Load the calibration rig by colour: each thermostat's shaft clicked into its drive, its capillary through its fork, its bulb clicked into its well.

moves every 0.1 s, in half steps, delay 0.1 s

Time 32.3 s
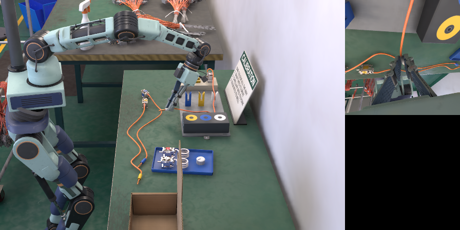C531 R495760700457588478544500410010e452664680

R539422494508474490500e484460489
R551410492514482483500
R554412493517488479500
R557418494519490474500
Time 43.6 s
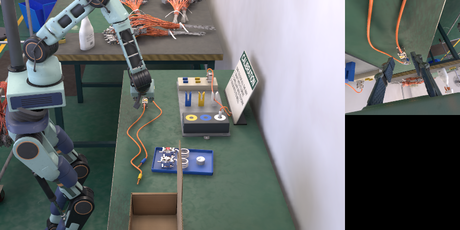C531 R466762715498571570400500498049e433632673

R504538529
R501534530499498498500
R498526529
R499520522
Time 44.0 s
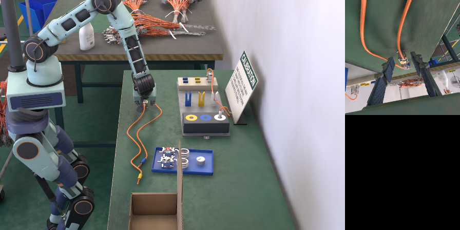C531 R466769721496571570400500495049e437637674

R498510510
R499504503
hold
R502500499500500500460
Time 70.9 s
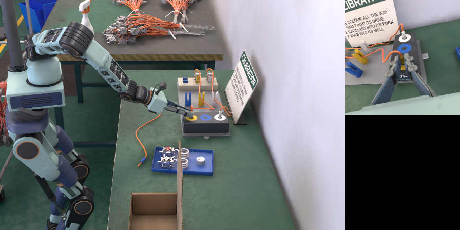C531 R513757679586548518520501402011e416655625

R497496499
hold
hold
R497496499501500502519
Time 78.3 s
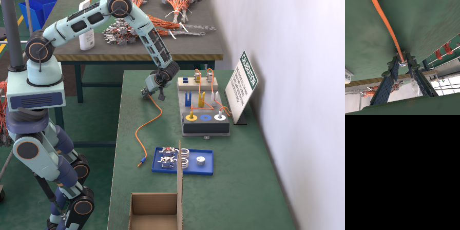C531 R468771746464571560414499449022e446647695

R510448517495496494500
R516428526488490488500
R520420530484484483500
R522430530480480480500
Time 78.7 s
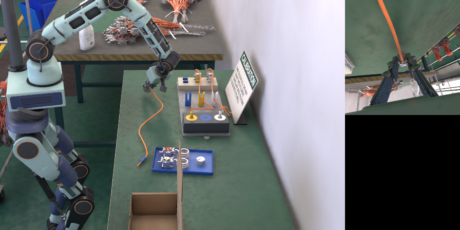C531 R471759750466577554417502445022e438636701

R522444525479478479500
R522458519479476477500
R523464516479476477500
R518468516479476479500
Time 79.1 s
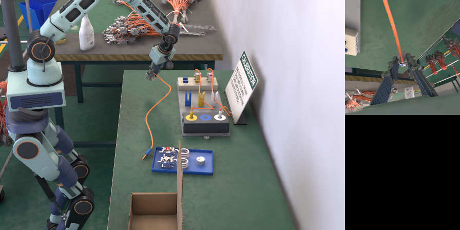C531 R475747755472589536428506431022e429628711

R520470515479476479500
R520472515479478477500
R523472516480478476500
R523474518482476475500
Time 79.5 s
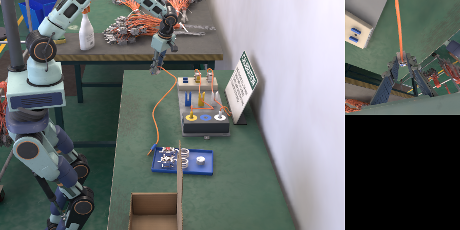C531 R480741758483597518442505419022e422625719

R525480517481478473500
R526482519483478472500
R528486518485478472500
R530490517487480471500
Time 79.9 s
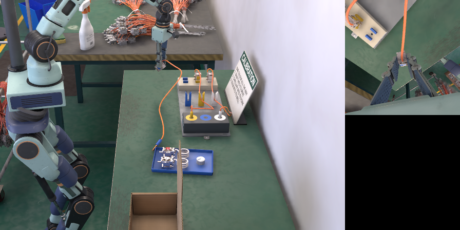C531 R485737762501600504458504409022e416623726

R532494517488480468500
R533496520490480467500
R534500518490480467500
R537504519490480467500
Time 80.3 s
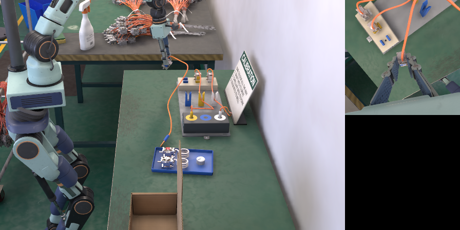C531 R492736766524597497473504404022e410622731

R535506519492482467500
R535508519492482467500
R535508519493480466500
R535514519494480468500
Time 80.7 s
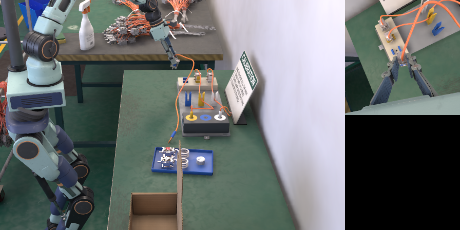C531 R500737770547588496488502401022e404624740

R536524517494482468500
R535544515495484469500
R532562512496484471500
R520562506498490481500
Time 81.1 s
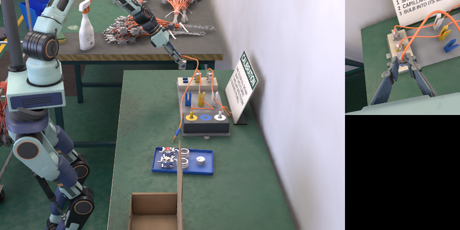C531 R507744774566575501501500400022e397636757

R510548502500496489500
R503528497
hold
hold
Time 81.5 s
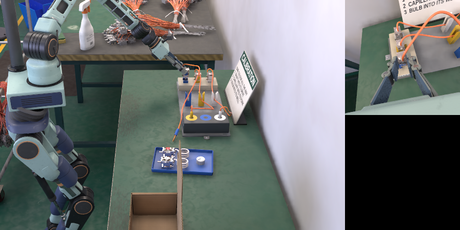C531 R510753774571570503505499400022e394645765

hold
R498510501
R498520501501500502500
R498522501
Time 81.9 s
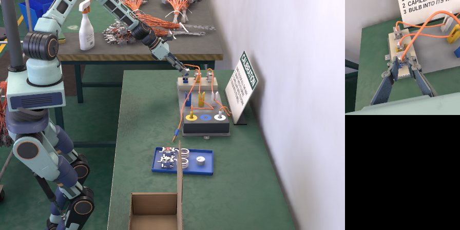C531 R509753774571570503504499400022e395646765

R500518500
R500510500
hold
hold
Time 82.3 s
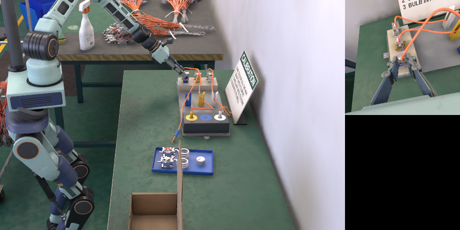C531 R509757774571571503505500400022e395648766

hold
R500516500
R500530500
R498540501
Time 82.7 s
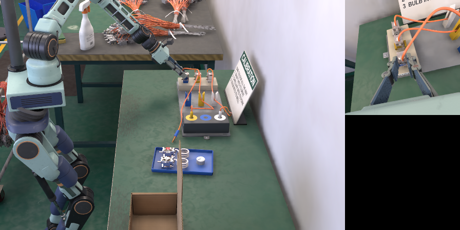C531 R509758774571570503504500400022e395650767

R500550500
R500552500
hold
R500552500
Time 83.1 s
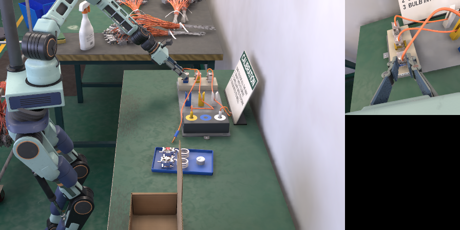C531 R509758774572569504505500400022e395652768

hold
R500550500
R500536500
R500522500
R500508500
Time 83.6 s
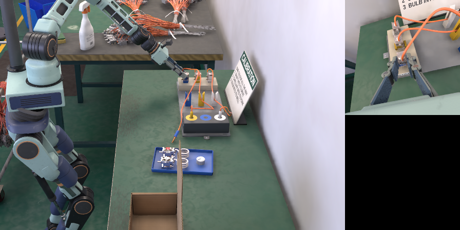C531 R509758774572569503504500400022e394651768

R500498500
R500496500
hold
hold
R500496500498500505520
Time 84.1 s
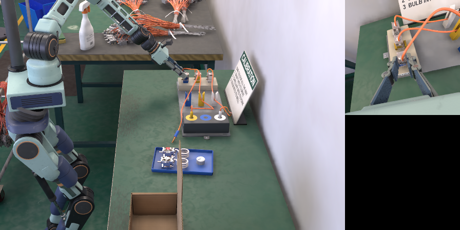C531 R509758774572569503504500400022e394651768

hold
hold
hold
hold
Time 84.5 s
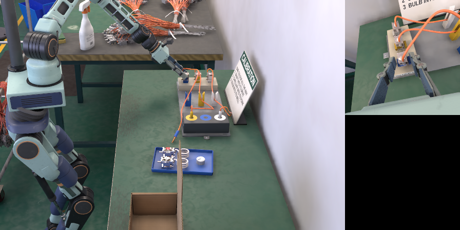C531 R509757774571571503504500400042e395649766

hold
R489490500
R471472500
R455456487499498503482
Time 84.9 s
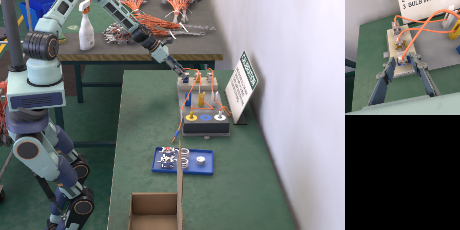C531 R507755774570571503505500400042e393646765

R448450466500496509500
R459464444498492516500
R482490427496488521500
R502508420497486523500
